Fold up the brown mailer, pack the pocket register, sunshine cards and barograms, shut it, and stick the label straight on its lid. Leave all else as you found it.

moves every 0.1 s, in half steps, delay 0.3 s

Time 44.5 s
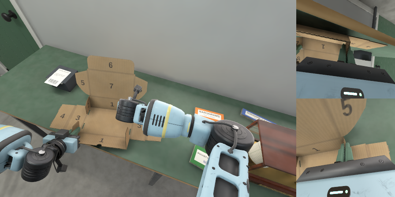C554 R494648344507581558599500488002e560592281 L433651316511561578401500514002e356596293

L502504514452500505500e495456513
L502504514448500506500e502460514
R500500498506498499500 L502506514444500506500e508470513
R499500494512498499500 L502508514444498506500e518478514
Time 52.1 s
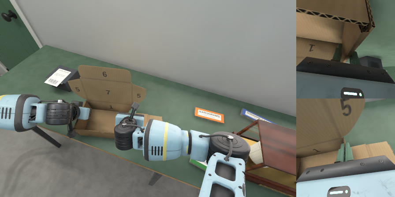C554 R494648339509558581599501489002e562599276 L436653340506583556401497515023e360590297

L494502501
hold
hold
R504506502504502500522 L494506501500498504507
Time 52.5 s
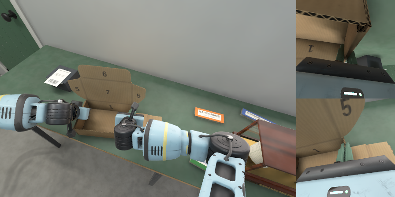C554 R493648339508557581599501489002e562599276 L436653340504583556401495515010e360590297

R504502502502502500500 L494510501
R504480498494500499500 L494514503
R507458491482500500500 L494520503
R532456482468500504500 L494528501
R565474470458500505500 L492534501
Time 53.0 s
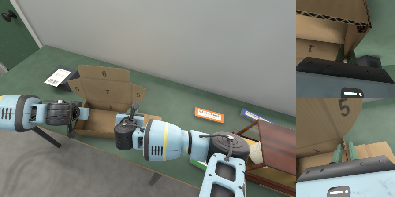C554 R494648339509558581599501489024e562599276 L435653340503583556401494514011e360590297

R592490463452500503500 L494534501
R606502460450500504476 L494534501
R609516463446500506500 L494534501
R603530472444500506500 L494536501
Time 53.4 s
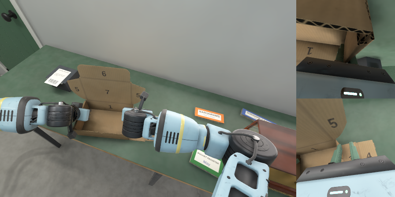C554 R503640334507576564599500489024e569590273 L435656341504582557401495515011e359592296

R583546488444500506500 L492540501e508510501
R565558505446500506500 L492542501501500506510
R544554513454500503500 L492542501
R528540513468500502500
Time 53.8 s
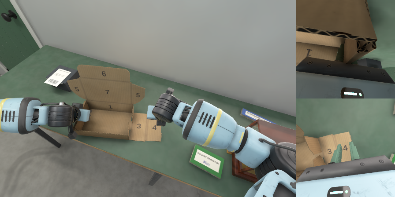C554 R526644326503595530599500489024e582580262 L435657341504583555401495514011e360593296

R513522509484500500500
hold
R498500504500500500500 L495534507510500501492
hold
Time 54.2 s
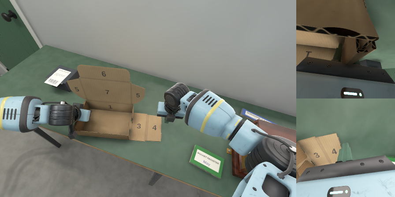C554 R534654327500600501599500489000e578582266 L435658340503585553401494515021e360592297

R500498504
hold
hold
hold
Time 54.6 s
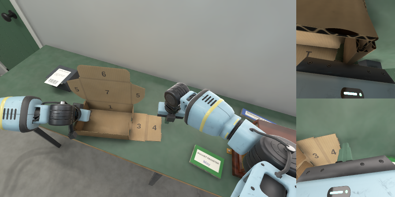C554 R534655327500600500599500489000e578582267 L435658340503585553401495515013e360592297

hold
hold
hold
hold
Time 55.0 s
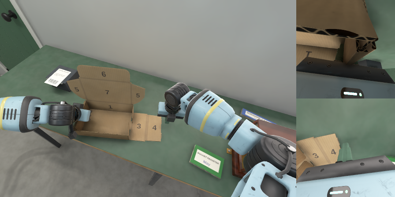C554 R534655327500600500599500489000e578582267 L435658340503585553401494515013e360592297

R499502508
hold
hold
hold
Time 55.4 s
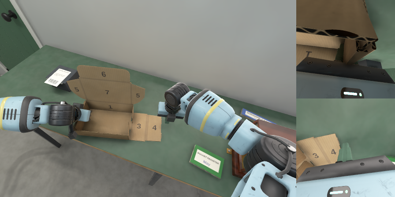C554 R534655327500600500599500489000e578582267 L435658340503585553401494515013e360592297

hold
hold
L496520504508498497500
L498506504507498493519
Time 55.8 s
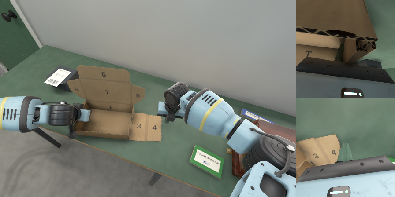C554 R534655328500600500599500489000e578582267 L435658340503585553401494515013e360592297

L500494504507500491500
R500498502 L502486504507500491500
L502488504
hold
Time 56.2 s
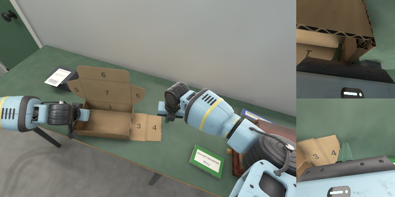C554 R534655328500600500599500489000e578583267 L435658340505585553401497514030e359592297

hold
hold
hold
hold
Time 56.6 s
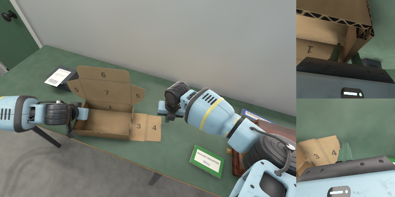C554 R534654329500600501599500489000e578582267 L435655341508583555401500514032e358592296

hold
L502506498
L502508498
hold
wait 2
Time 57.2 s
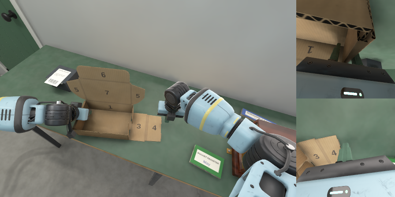C554 R534654329500600500599500489000e578582267 L435656341508583555401500514032e358592296

R500516500 L497510490500496500480
R500530498500498500500 L494516485500494500477
R500538498500496500500 L495518489
R500532498500496500500e494506505 L497520494
R500520500
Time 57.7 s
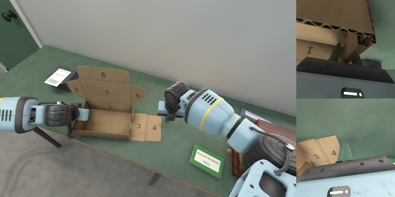C554 R534655329500600500599500489000e577583267 L435656340507583555401500513027e358593296

L498518496500500500500
L498518496
hold
R496508500
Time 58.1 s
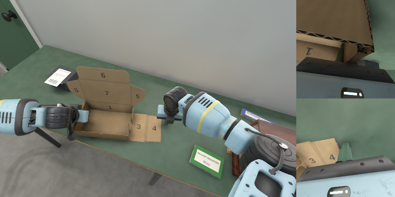C554 R534661328500600500600500491000e577584268 L435657339507583555401500512010e358593295

R482506502
R468506504
R466502502500498502500
R476496501
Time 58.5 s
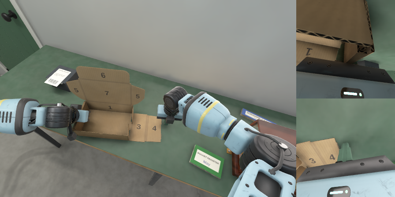C554 R534661328500600500600500491000e577584268 L435657339506584554401500511010e358593295

R486486502502500502500
R484474502506500501500
R482468502514498502500
R478466503523498503500
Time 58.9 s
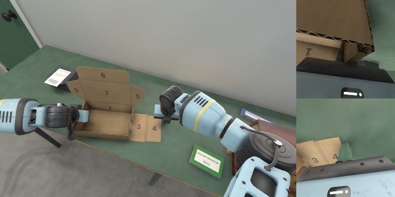C554 R531661328501600500600499491000e575585269 L435658339506584554401500511010e358594295

R476462503532498502500
R472458501538498502500
R468458502541500505500
R464456502544500511500
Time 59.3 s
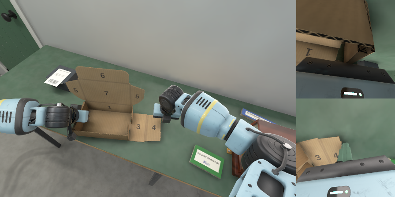C554 R530655329502600510600499491000e578582267 L434658338506584554401500511010e358593295

R460454503542502519500
R454452503537502526500
R448454504527502529500
R444458504516502532500
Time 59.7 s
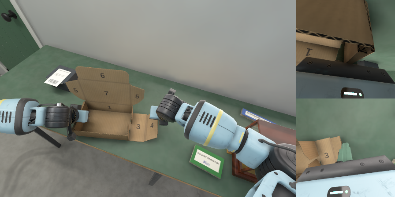C554 R526647329501594535600502491000e583581260 L434658338506584554401500511010e358593295

R444466504507500529500
R446474504503498526513
R450484506502498516500
R458496505501500510531e487504524
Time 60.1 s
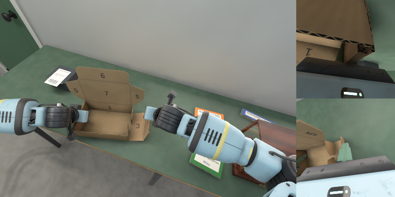C554 R515636330484581557597525491000e585581254 L434658338506584554401500511010e358593295

R464508504499500512500e490508515
R468520504500500516533
R470532501500500518500
R466538502502500516537
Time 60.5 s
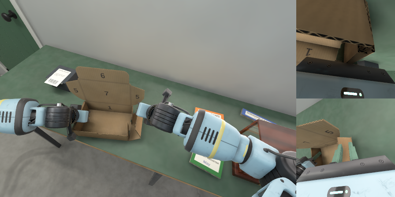C554 R504633331474577559592537492026e584582258 L435658338506584554401500511010e358593295

R458536503501498510500
R454530503
R456526505499500490489
R464524504497500478475
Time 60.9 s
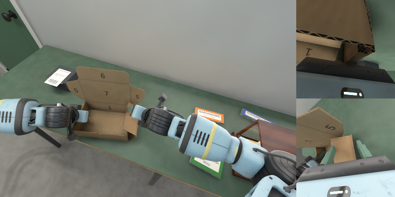C554 R497638331465572559587549492073e582587259 L435658338506584554401500512010e358593295

R478526503495500460500
R494532503496500448485
R502532502496500448500
R510530501495502454490
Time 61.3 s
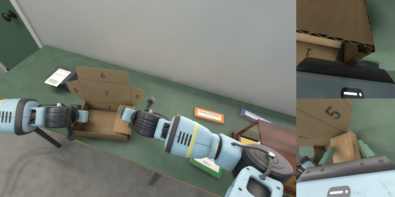C554 R488644332469574559590544493067e574593266 L435658338506584554401500512010e358593295

R516528500496500464500
R518520500497500476490
R520516500498500484485
R520510500499500488488
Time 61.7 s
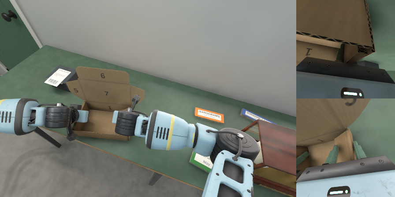C554 R488650332497582557599510492043e563595277 L435658338506584554401500512010e358593295

R516506500499500490500
R514504502499502492490
R514504502499502494490
R514506502499502494490
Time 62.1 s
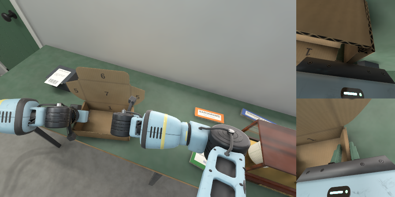C554 R491652331507583556600497493024e560595279 L435658338507584554401500512010e358593295

R512506503499502494490
R512506503499502494490
R512508503499502492491
R510508503499502492491
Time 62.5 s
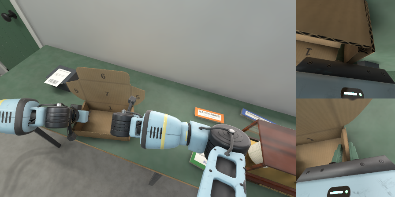C554 R491652331507583556600496493020e560595279 L435658338507584554401501512010e358593295

R510508503499502494492
R508508503499502494493
hold
hold
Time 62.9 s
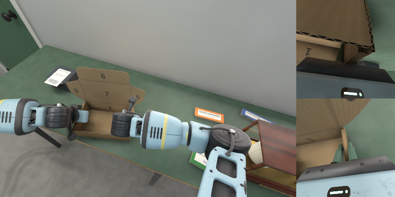C554 R492652331508583556600496492014e560595279 L435658338507584554401501512010e358593295

hold
R502510502
R504514502
R504520502
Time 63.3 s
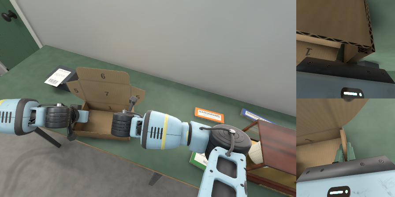C554 R492652331509582556600495491009e560595279 L435658338507584554401501512010e358594295

R504526502
R504532502498500496507
R504534502
R506534501
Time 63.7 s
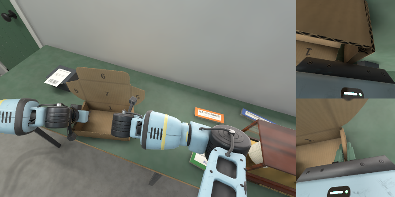C554 R492652331509582556599495491010e560595279 L435658338507584554401501512010e358593295

R506530501
R506534501
R506536503
R506540503
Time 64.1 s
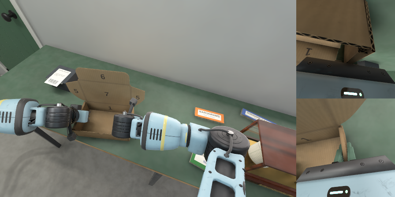C554 R492655331509583555600495492011e560596279 L435658338507584554401501512010e358593295

R507544505506500495510
hold
hold
hold
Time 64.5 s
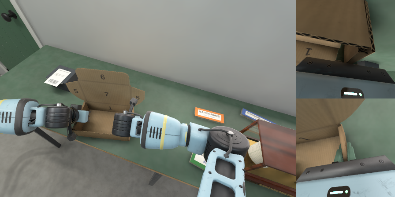C554 R492656331508585552600495492011e560596279 L435658338507584554401501512010e358593295

hold
R507534509515500494492
hold
hold
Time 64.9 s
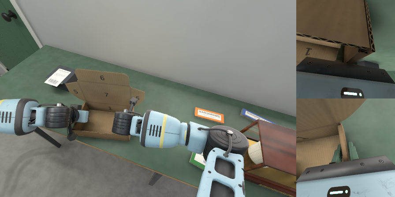C554 R492657330508586550600495492021e559596279 L435658338507584554401501512010e358594295

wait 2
R505520509516502500500
R501504510517502504531
R493488511517502508500
R485476510515500508500
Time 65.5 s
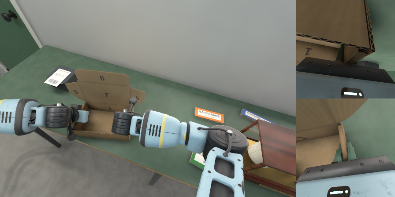C554 R492657330509587549600494493013e559596279 L435658338507584554401501512010e358594295

R487480508
R493490505
Re498494502
R500504500
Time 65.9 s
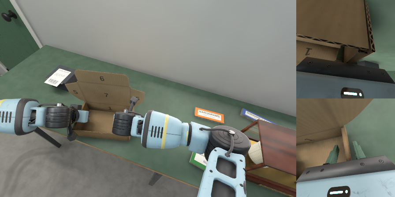C554 R490654331504584554600500492044e560596279 L435658338507584554401500512010e358594295

hold
hold
hold
hold
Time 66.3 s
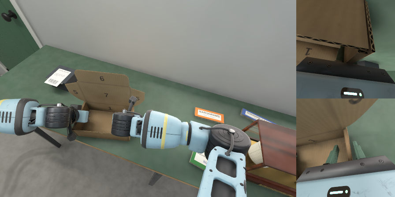C554 R490653332505583556600500492044e560595279 L435658338507584554401500512010e358593295

R500506498
R500508496
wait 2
R500498498 L498516500504500502517
R499472490
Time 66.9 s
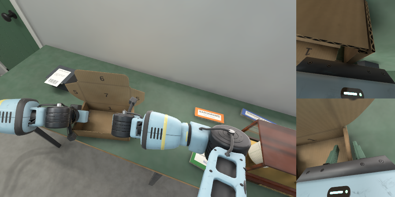C554 R490653331504583556600500492044e560595279 L435658338507584554401500512010e358593295

R501446478500504502500 L496512500
R520430462496514504500 L495488493
R543432451493528509500 L496456484e486478504
R572456447492546515500 L497416478504502500500e481458508
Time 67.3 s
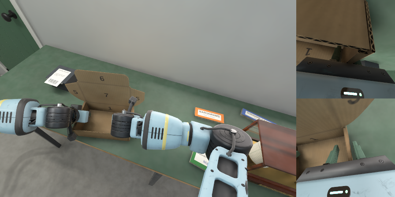C554 R490649330504583556600500492044e561594279 L435657338506584554401500512027e358593295

R595486447490558519540 L497400472502508500500e475448507
R605504446486564520540 L491408477498528502500e457442497
R605506448486564520540 L488424487496548502500e444440486
R603506448488566521540 L485440494494560503500e437442477
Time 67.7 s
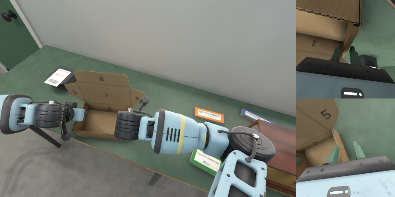C554 R501637319511586550594508467044e568590275 L434645334507583555401500513027e355589296

R601506448488566521530 L485450496494564505511e440448473
R601504448486564520500 L485452496496566504500e446452472
R601504448486564520500 L485454494496566504500
R599504446488564521500 L483456494494566505500
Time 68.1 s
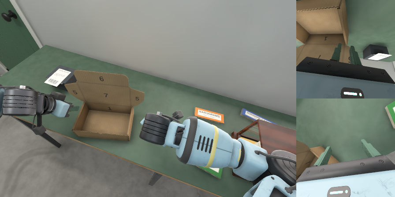C554 R523638308518592536566516426099e582586258 L431629332524585548412498547027e345576294

R597502449488564521500 L483450494496566502500
R599502448486564520500 L481452492494566503500
R597502449488562519500 L481454490494566505500
R595502449488562519500 L483452490496566504500
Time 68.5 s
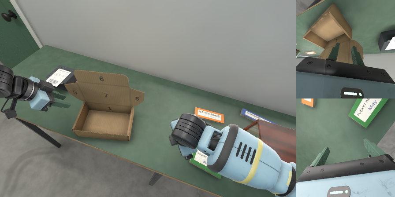C554 R545638297516597519522516404108e592576238 L428619330540587530444497583038e335567288

R591502451488560519500 L483456492496564504500
R570502464492546515500 L485474496496550502500e511490509
R547502474495530511500 L490494499498534502500
R524502485497516506500 L494502503498518502500
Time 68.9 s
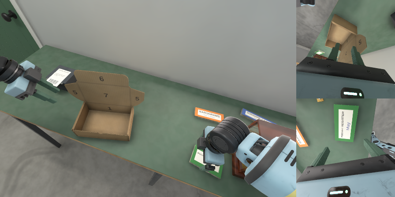C554 R565638285507600505473506404108e596563219 L424608329546588507488499599038e332563286

R511500493498508502500 L496502502498508500500
hold
hold
L500502500
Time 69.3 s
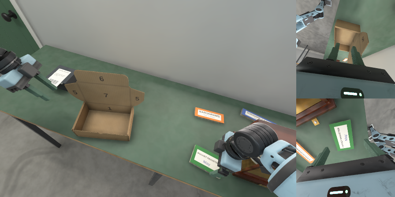C554 R574639281500600501454500411108e595557211 L422606329545589495510500599038e334562288

hold
hold
hold
R500500500 L500500500
R500498500 L500498502
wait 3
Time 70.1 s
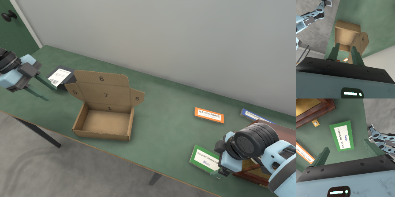C554 R574638280500600500453500412108e595557211 L422606329545589495511501599038e334562288

R501532506500502500500
R501564512
R502582514498502500500
R502578514500502500500
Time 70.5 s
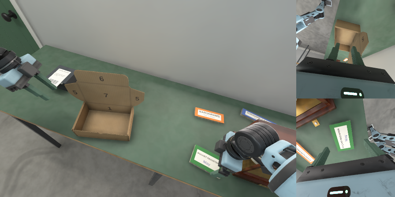C554 R574639281500600501453501412108e595557211 L422606329545589495511500599038e334562288

R501568508500502500500
R500552502
R500528500
R500510500
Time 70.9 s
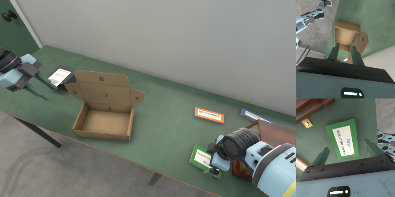C554 R574655284500600500452500412108e596563218 L422606329545589495511501599038e334562288

hold
R500500500500500500473
hold
hold
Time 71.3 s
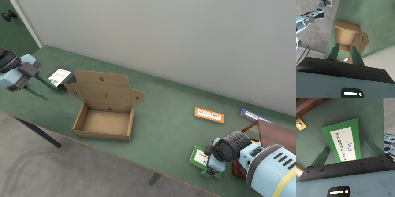C554 R574661284500600500451500413108e596566221 L422606329545589495511500599038e334562288

hold
hold
hold
R498468500
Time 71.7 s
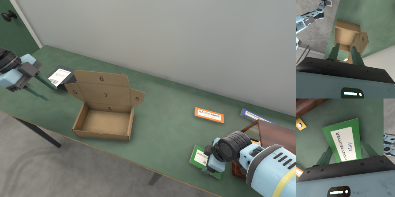C554 R574660284500600500451500413084e596566221 L422606329545589495511501599038e334562288

R496434502
R483406508500498500500
R462396516500494500500
R431412530500490500500
R404440543500486500500
